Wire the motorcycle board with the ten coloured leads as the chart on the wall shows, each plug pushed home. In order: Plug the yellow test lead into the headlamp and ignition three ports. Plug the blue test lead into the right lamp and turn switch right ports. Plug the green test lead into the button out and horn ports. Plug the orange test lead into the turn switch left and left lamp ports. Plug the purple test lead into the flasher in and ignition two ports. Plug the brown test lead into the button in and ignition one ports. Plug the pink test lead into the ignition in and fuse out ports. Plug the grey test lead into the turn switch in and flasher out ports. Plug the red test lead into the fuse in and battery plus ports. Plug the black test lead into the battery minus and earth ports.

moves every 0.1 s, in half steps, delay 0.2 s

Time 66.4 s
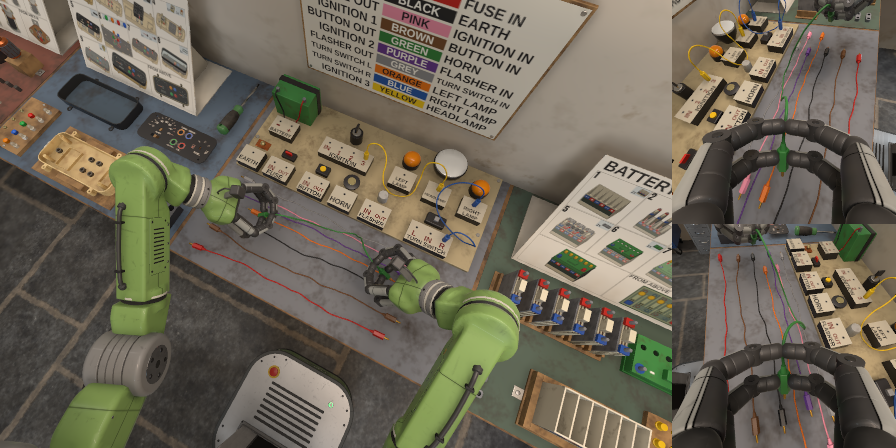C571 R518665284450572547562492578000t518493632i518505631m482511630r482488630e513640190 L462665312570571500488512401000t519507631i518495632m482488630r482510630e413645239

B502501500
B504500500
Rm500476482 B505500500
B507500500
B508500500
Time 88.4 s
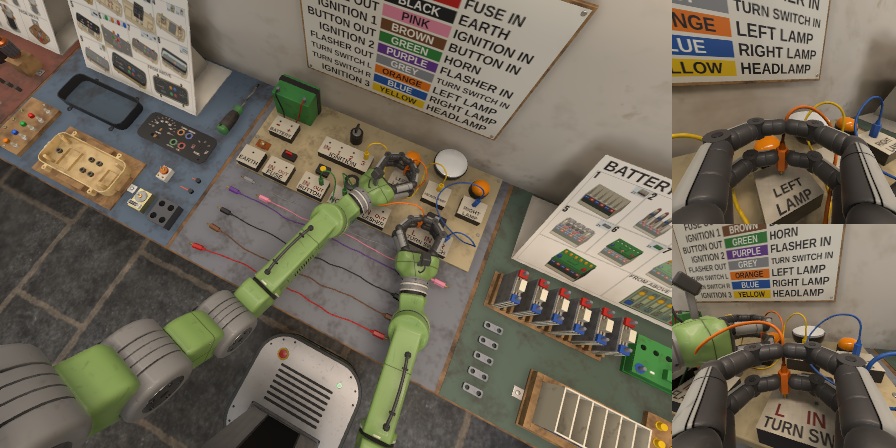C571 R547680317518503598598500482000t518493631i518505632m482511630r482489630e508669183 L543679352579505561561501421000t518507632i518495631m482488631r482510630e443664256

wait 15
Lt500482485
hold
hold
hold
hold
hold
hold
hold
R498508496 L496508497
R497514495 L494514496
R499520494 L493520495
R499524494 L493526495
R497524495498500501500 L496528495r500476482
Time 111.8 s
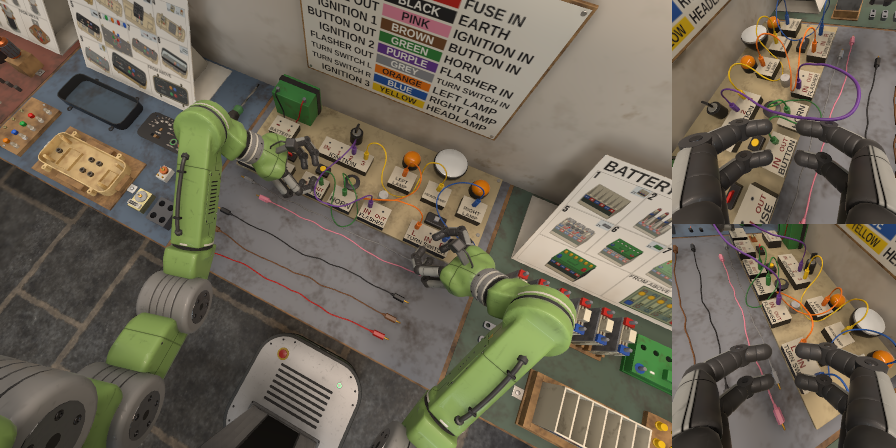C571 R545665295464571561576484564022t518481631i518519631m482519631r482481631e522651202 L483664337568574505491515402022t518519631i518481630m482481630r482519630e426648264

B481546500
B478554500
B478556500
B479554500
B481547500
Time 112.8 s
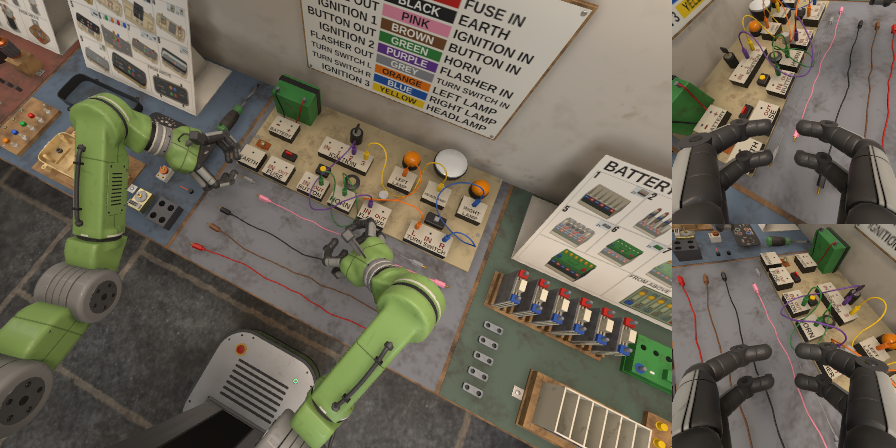C571 R502664298464571561576484564022t518481631i518519631m482519631r482481631e480651206 L440664341568573505491515402022t518519631i518481630m482481630r482519630e384648268

hold
hold
hold
hold
hold
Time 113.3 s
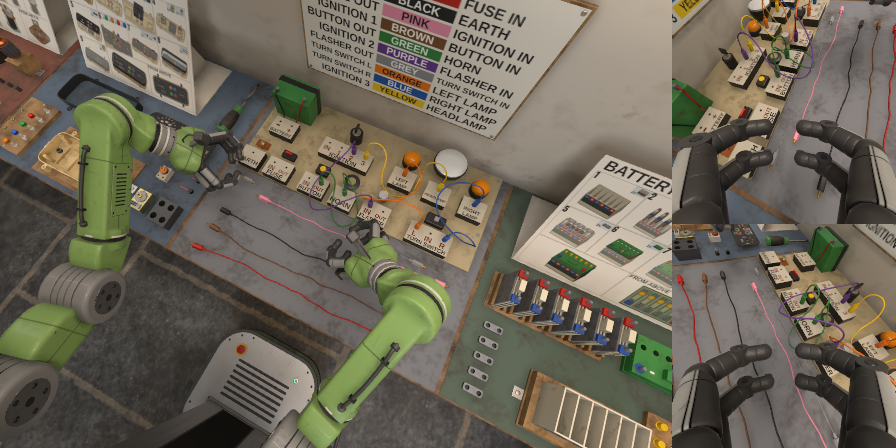C571 R503664298464571561576484564022t518481631i518519631m482519631r482481631e480651206 L440664340568573505491515402022t518519631i518481630m482481630r482519630e384648267

hold
R508506489496498497500 L498506492501502506500
R512514479489494492500 L492514484502504513500
R518524467482490486500 L484524472502508519500
R522532458478488482500 L481530465503510525500
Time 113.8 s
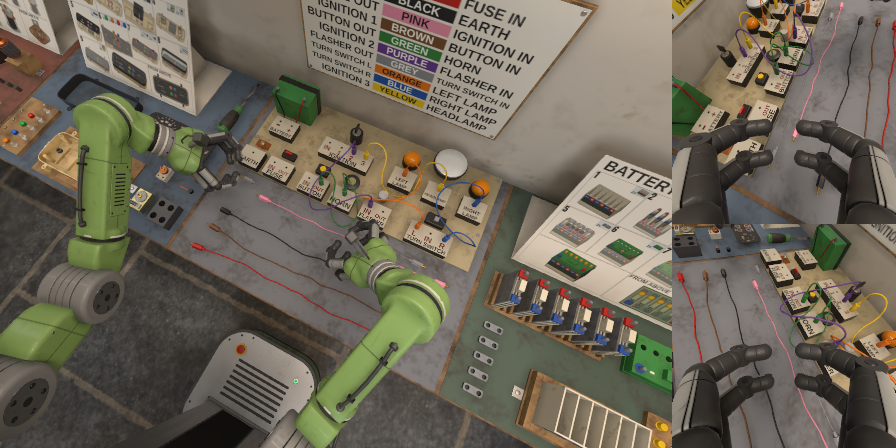C571 R505667296465575556573485566022t518481631i518519631m482519631r482481631e480651206 L439667339564577504488515402022t518519631i518481630m482481630r482519630e384648267

R527536454475488481500 L477536462503512530500
R529538453475486481500 L479538461501512530500
R527536454475486481500 L479538461501512530500
R527538454474486479500 L479538461502512532500
R527538454474486479500 L479540461502512532500
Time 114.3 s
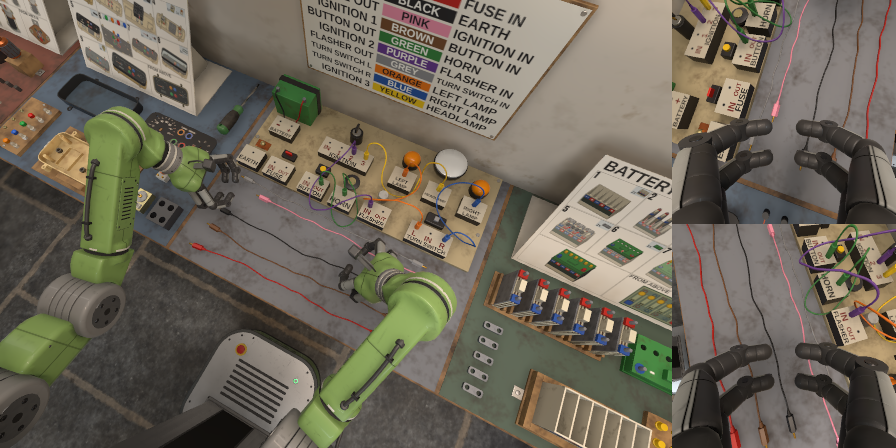C571 R511676285472589537563488576022t518481631i518519631m482519631r482481631e482649207 L434676330544590501475513404022t518519631i518481630m482481630r482519630e385649261

R526538452474486479500 L479538461501512530500
R524538453473488480500 L478540459501512530500
R525540455473488480500e496498502 L478540459501512530500
R527538454474486479500e494498501 L479540461503512530500
R525536455477486480500e492502497 L480538463503512530500
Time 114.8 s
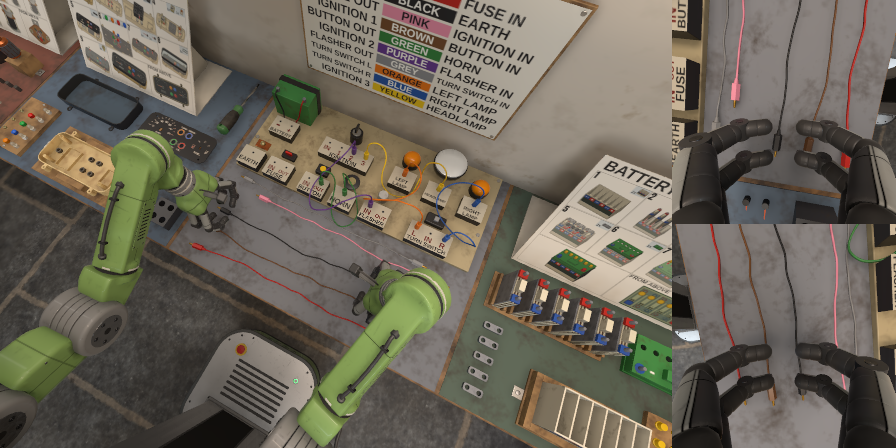C571 R519687272486598513552496585022t518481631i518519631m482519631r482481631e481649207 L428687320518598499463506407022t518519631i518481630m482481630r482519630e387651254

R518530465481490484500e492504497 L484530470502510523500
R512520474486494489500e495502498 L488518479501506517500
R507510486492496493500e498500501 L493510490
L497504495499502503500
hold
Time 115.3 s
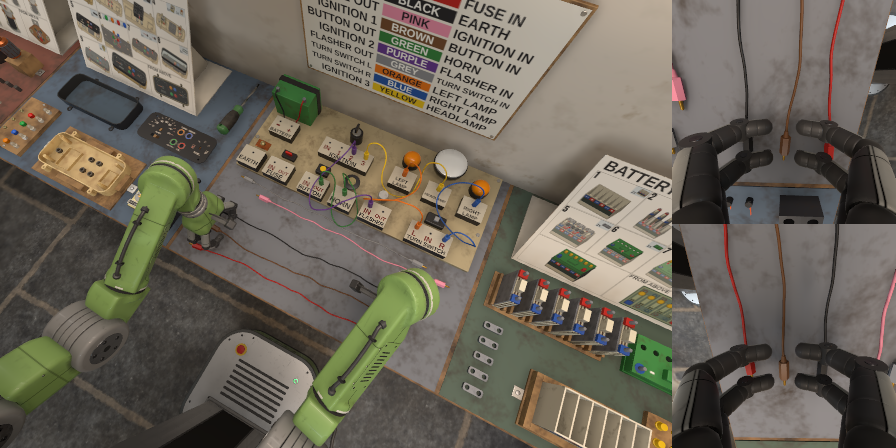C571 R524694264498600497545503589022t518481631i518519631m482519631r482481631e479649206 L424693314500600500455500410022t518519631i518481630m482481630r482519630e387654249

Re501502502 Le500488500
hold
hold
R499506498 L499506498500502500500
R497512499 L497512499500506500500
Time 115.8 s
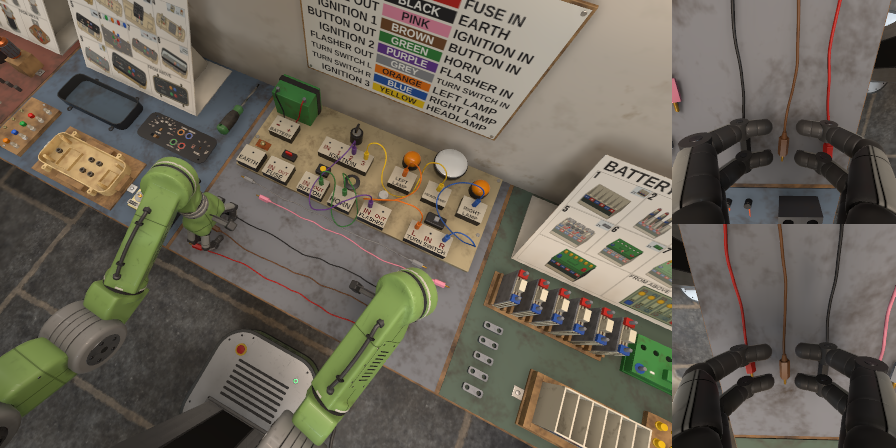C571 R524694264498600497544503589022t518481631i518519631m482519631r482481631e479649206 L424694313500600500455500411022t518519631i518481630m482481630r482519630e387652249

R497520499 L497520499500508500500
R497524499 L499526498502506499500
R497522499 L498524496
R499516498 L498518496
R499508498
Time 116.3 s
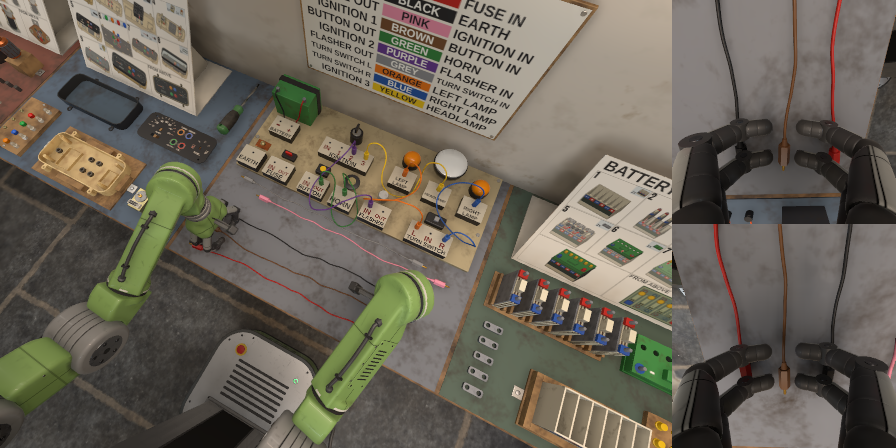C571 R524699264498600497545503589022t518481631i518519631m482519631r482481631e479652206 L424699313500600500451500413022t518519631i518481630m482481630r482519630e386655248

Rr500499500
L500498500
hold
hold
hold
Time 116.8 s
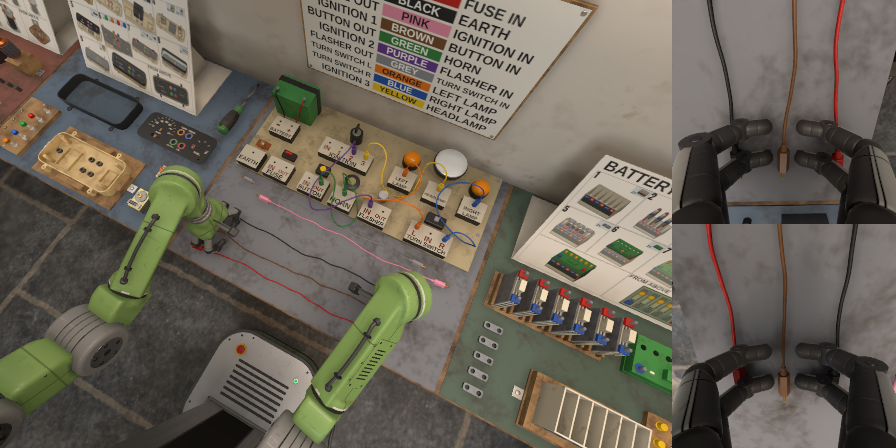C571 R524700264498600497544503590022t518481631i518519631m482519631r482481631e479652206 L424700313500600500451500413022t518519631i518481630m482481630r482519630e386656248

hold
R496498497 L497500499
hold
hold
hold
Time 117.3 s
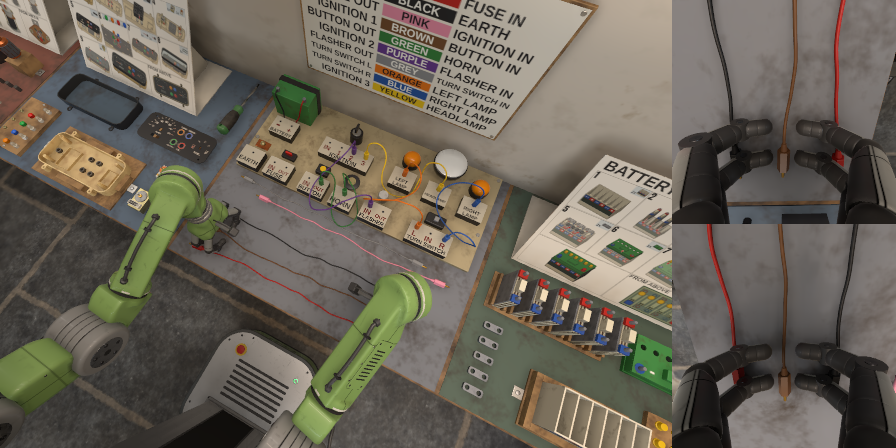C571 R523700264498600497545503589022t518481631i518519631m482519631r482481631e478652205 L423700313500600500451500413022t518519631i518481630m482481630r482519630e386656248

hold
Rt500505500i500495500m500495500r500505500 Lt500496500i500505500m500504500r500495500
hold
Ri500495500m500495500r500505500 Lt500496500m500504500
Rt500503500i500495500m500495500r500505500 Lt500497500i500505500m500504500r500495500
Rt500503500i500495500m500495500r500505500 Lt500497500i500505500m500504500r500495500
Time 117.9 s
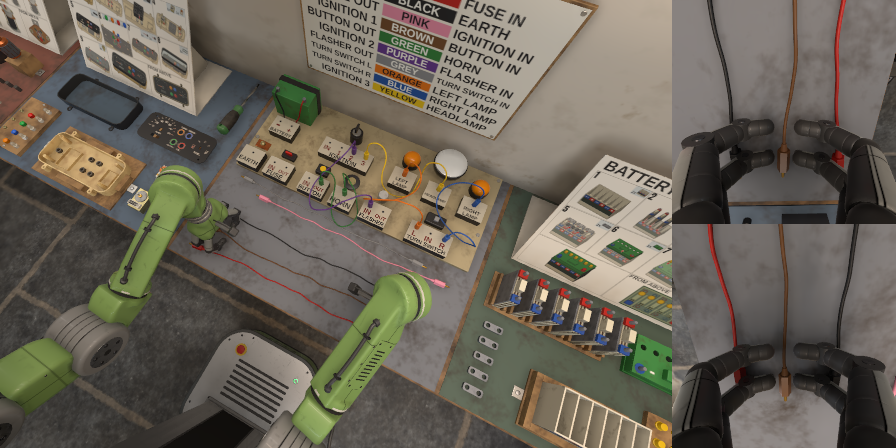C571 R523700264498600497545503589014t518485631i518515631m482515631r482485631e478652205 L423700313500600500451500413015t518515631i518484630m482484630r482516630e386656248

Rt500503500i500495500m500498500r500502500 Lt500497500m500504500
Rt500504500i500495500m500500499r500500499 Lt500497500i500505500m500499500r500501500
Rt500504500i500495500 Lt500496500i500505500m500499500r500501500
Rt500504500i500495500m500500499 Lt500496500i500505500
Rt500504500i500495500 Lt500496500i500505500
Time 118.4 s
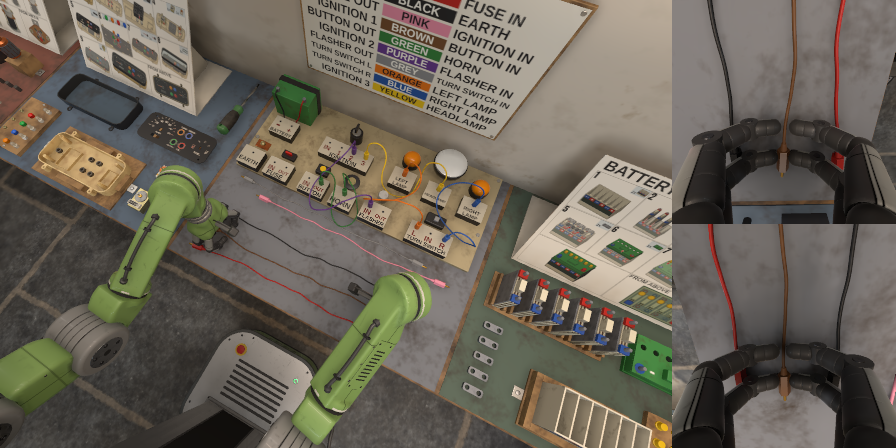C571 R523700264498600497545503589003t518490631i518509631m482513631r482487631e478652205 L423700313500600501451500413005t518511631i518490630m482486631r482513631e386656248

Rt500504500i500494500 Lt500496500i500505500
Rt500505499i500494499 Lt500496500i500505500
Rt500504497i500494496m500495498r500504498 Lt500495499i500506499
Rt500505495i500492494m500494497r500506497 Lt500496496i500507495m500506497r500494497
Rm500494497 Lt500490492i500517488m500516491r500484491
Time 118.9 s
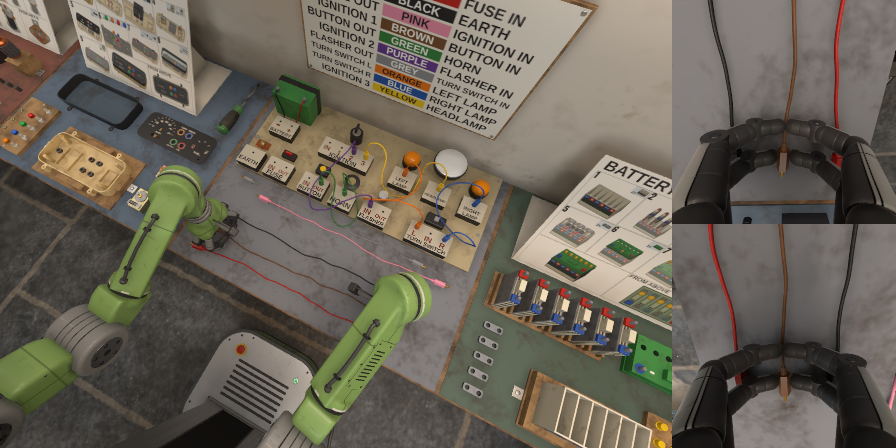C571 R523700264498600497545503589000t518492633i518506633m482513631r482486630e478652205 L423700313500600501451501413000t518508632i518494632m482485631r482514631e386655248

Rt500505496i500492495m500495498r500505498 Lt500485488i500522482m500522486r500478486
Lt500488492i500518487m500516491r500484491
Rt500506496i500491495m500495498r500506498 Li500517488
Rt500507496m500494497 Li500518487m500516491r500484491
Ri500490494r500507497 Lt500488491m500517490r500483490
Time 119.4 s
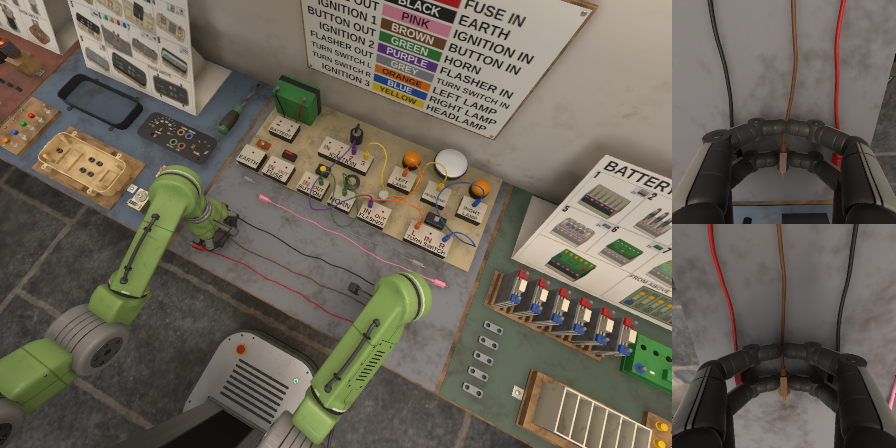C571 R523700264498600497545503589000t518492632i518506632m482511629r482488630e478652205 L423700314500600501451500413000t519507631i518496631m482488629r482511629e386656248

Rt500508495i500489493m500493497r500508496 Lt500487491i500519486
Ri500488492m500492496r500509495 Lt500487490i500520485m500518489r500482489
R498488501i500487492m500491496 L500488500t500486490m500519489
R499472503501502502500t500509494i500486491m500490495r500510494 L503470501499500498500i500521484m500520488r500480488
R494458512505504506500t500510494m500489494r500511494 L514458511500496491500t500485489i500522483m500520487r500480487
R487456524512506512500t500510493i500485490r500512493 L528456522500490482500t500485488i500523482m500521485r500479485
R481460538519508517500t500511493i500484490m500488493r500513493 L542460533500486473500t500484488m500522485r500478485
R479466548522510523500t500511492i500483489m500487492r500513492 L550468540500484467500i500524481r500477484
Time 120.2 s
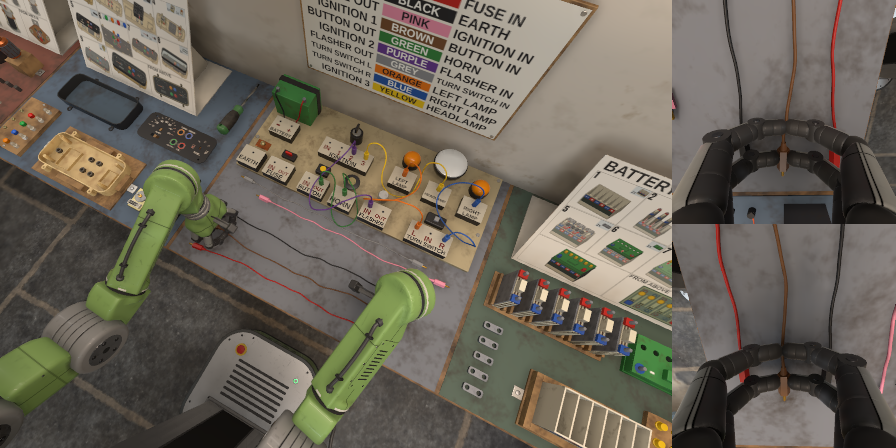C571 R523694266495600500546502589000t518492632i518506632m482511630r482488630e480648207 L426694315504600501453502412000t519507631i518496631m482489630r482511630e387652251

R479472552525510524500t500512492i500483488r500514492 L552474544499482465500t500483487i500525480m500523484
R479474552525512524500t500512491i500482487m500486491r500515491 L554476543501482466500r500476483
R476474551526512525500t500513491i500481487m500485491 L553476541501482466500
R476472551526512525500i500481486m500484490r500516490 L553476541501482464500i500525479m500524483e504508522
R476474551525512524500t500514490i500480485r500517489e507502505 L553476541501482464500e504512522
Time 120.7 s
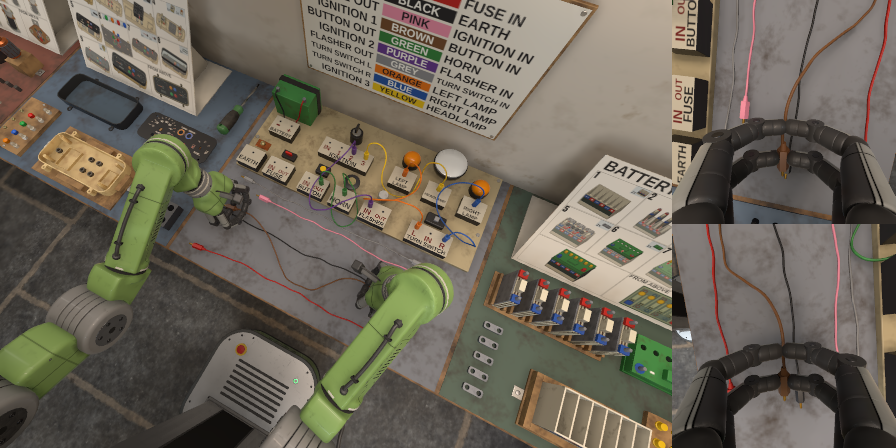C571 R517686279477595521555495584000t518492632i518506632m482511630r482489630e483645209 L440687326531595503469513406000t519507631i518495631m482488630r482511630e389651258

R476474551526512523500i500479485m500483489r500518489e509508505 L554476543501482464500e502508513
R476474551526510523500t500515489i500479484m500482488r500518488 L556474542501480464500
R476474551527510525500i500478483r500519487 L554476543501480466500
R476474551526512525500t500516488i500477483m500481487r500520487 L556476542503482465500
R476474551526512525500i500477482m500480486r500521486 L555478540502482463500
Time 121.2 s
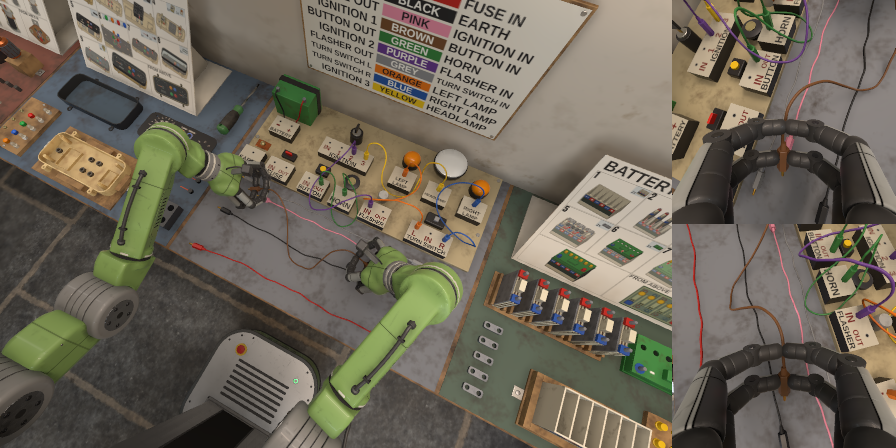C571 R510679294461581544564490576000t518493632i518505632m482511630r482489630e485646210 L455680338558581510490519402000t519507631i518495631m482488630r482511630e390652264

R475476550525512524500t500516487i500476481 L555480540502480463500
R473476551526512523500t500517487m500478485r500522485 L553482541501480464500
R474474552526512523500i500475479m500478484r500522484 L555484540501482466500
R474474552526512523500t500518486i500474479m500477484r500523484 L555484540503482465500
R474474552527512525500i500474478m500477483r500524483 L556486542502480463500
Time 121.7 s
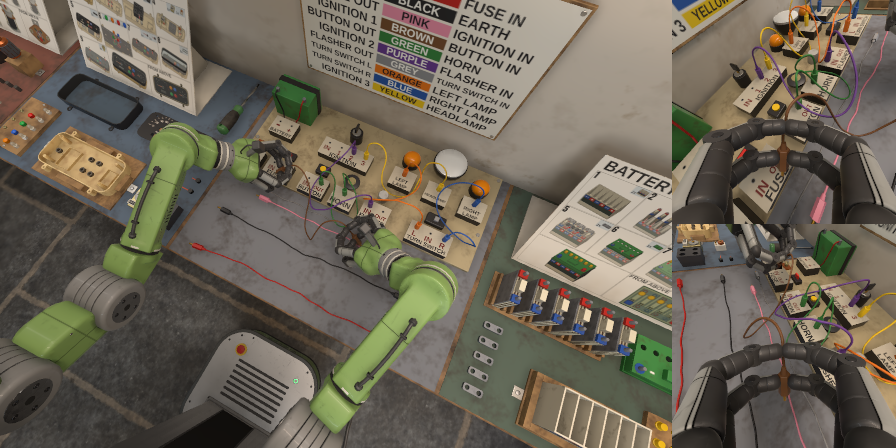C571 R503672309451559564574490566000t518493632i518505631m482511630r482489630e485649211 L470674349577560521512519402000t519506631i518495631m482488630r482511630e392653267

R474476552526512525500 L555486540501480464500
R474476552525512524500 L557488539501480464500
R474474552525512524500 L557490539503480465500
R473474551526512523500 L558492539503480465500
R473476551526512523500 L557494539501480466500
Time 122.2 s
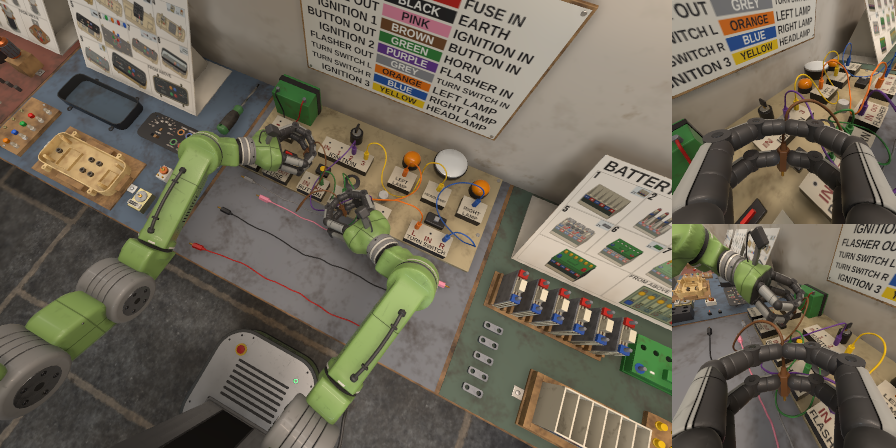C571 R496664325448530580583494556000t518493632i518505631m482511630r482489630e483652212 L487670362588532536534512407000t519506631i518495631m482489630r482511630e397654271

R474486548524512522500 L553504537500482467500
R477498544521510521500t501518485 L548516535501484471500
R483516530516508515500 L534530524501486479500
R489530514 L516540510501492488500
R494528501 L504536500
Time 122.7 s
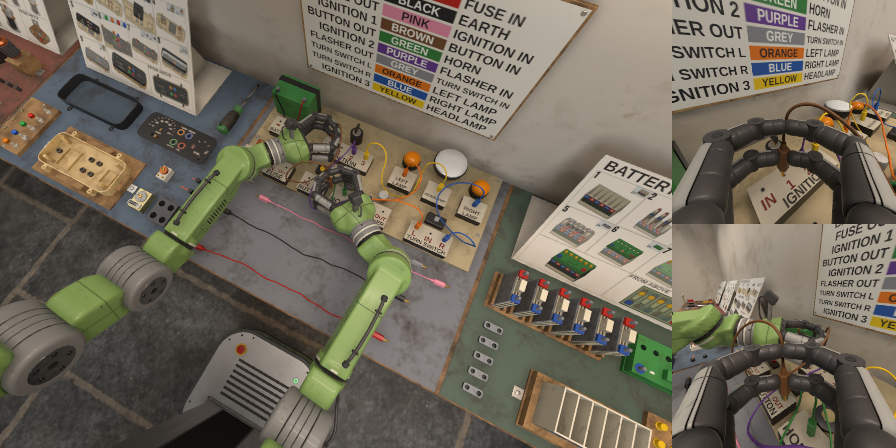C571 R491661337452506588588500548000t518493632i518505631m482511630r482489630e481656215 L500671372588510547548501412000t519506630i518495631m482489630r482511630e405653277

L502518499
L502506499
hold
L499502498
hold
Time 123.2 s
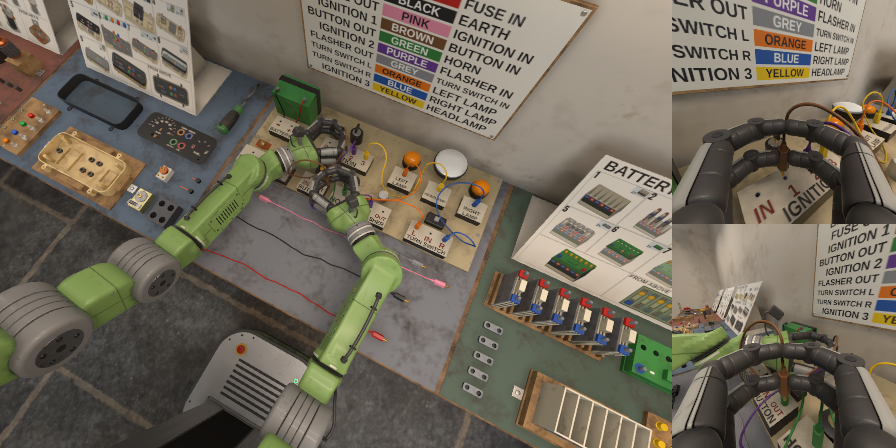C571 R490665338453504588588500547000t519493632i518505631m482511630r482489630e481657215 L501677373587507549549500413000t519506630i518495631m482489630r482511630e407652279

hold
hold
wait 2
L498496496
hold
hold
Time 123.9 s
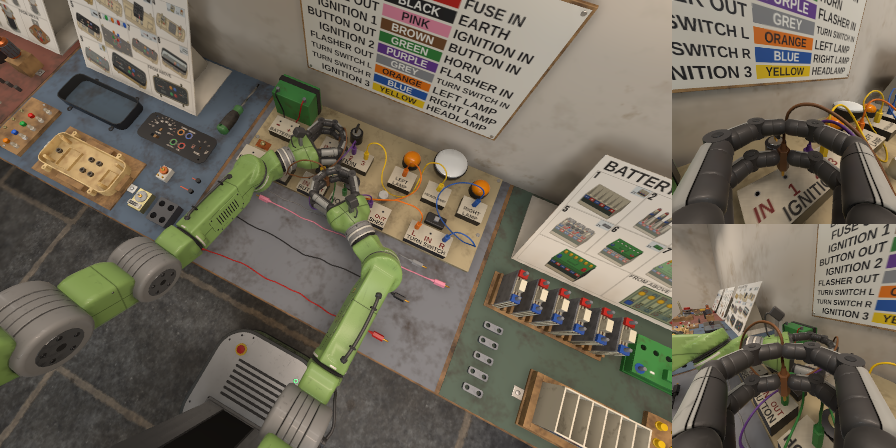C571 R490665338453504588588500547000t519493632i518505631m482511630r482489630e481657215 L501677373587507549549500413000t519506630i518495631m482489630r482511630e407652279

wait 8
L500496496
hold
L500498496
L500502496
L498504496
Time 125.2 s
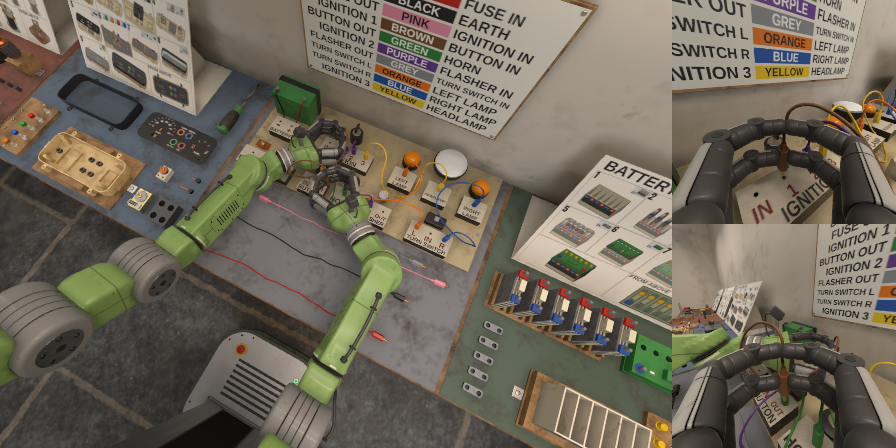C571 R490665338453504588588500547000t519493632i518505631m482511630r482489630e481657215 L502677373587507549550500413000t519506630i518495631m482489630r482511630e407652279

L499506498
L496506497
L496506497
L496506495
hold
